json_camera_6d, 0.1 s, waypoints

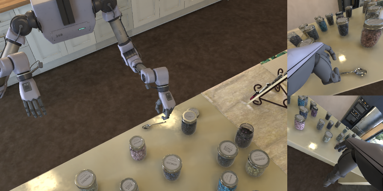R -480 43 1391, 6 66 74, 39 67 -63, 96, tips 15 -12 123, 26 105 124, 5 106 125, -16 106 122, -40 102 103. L 92 107 1585, -24 76 61, -59 -61 53, 14, tips 16 -27 108, 23 -67 109, 5 -44 74, -11 -40 66, -27 -37 60. Base. Camera 1335, -6 -66 -75
{"right": {"position": [-0.480, 0.043, 1.391], "rotation": [0.918, -0.333, 0.218, 0.392, 0.669, -0.631], "gripper": 0.096, "thumb": [0.015, -0.012, 0.123], "index": [0.026, 0.105, 0.124], "middle": [0.005, 0.106, 0.125], "ring": [-0.016, 0.106, 0.122], "little": [-0.040, 0.102, 0.103]}, "left": {"position": [0.092, 0.107, 1.585], "rotation": [-0.769, 0.232, -0.595, -0.592, -0.609, 0.528], "gripper": 0.014, "thumb": [0.016, -0.027, 0.108], "index": [0.023, -0.067, 0.109], "middle": [0.005, -0.044, 0.074], "ring": [-0.011, -0.040, 0.066], "little": [-0.027, -0.037, 0.060]}, "base": [0.000, 0.000, 0.000]}

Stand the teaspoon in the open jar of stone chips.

{"right": {"position": [-0.480, 0.043, 1.390], "rotation": [0.918, -0.333, 0.218, 0.392, 0.668, -0.632], "gripper": 0.096, "thumb": [0.015, -0.012, 0.123], "index": [0.026, 0.105, 0.124], "middle": [0.005, 0.106, 0.125], "ring": [-0.016, 0.106, 0.122], "little": [-0.040, 0.102, 0.103]}, "left": {"position": [0.095, 0.140, 1.625], "rotation": [-0.762, 0.235, -0.604, -0.600, -0.608, 0.520], "gripper": 0.014, "thumb": [0.015, -0.027, 0.108], "index": [0.023, -0.067, 0.109], "middle": [0.005, -0.044, 0.073], "ring": [-0.011, -0.041, 0.066], "little": [-0.027, -0.038, 0.060]}, "base": [0.000, 0.000, 0.000]}
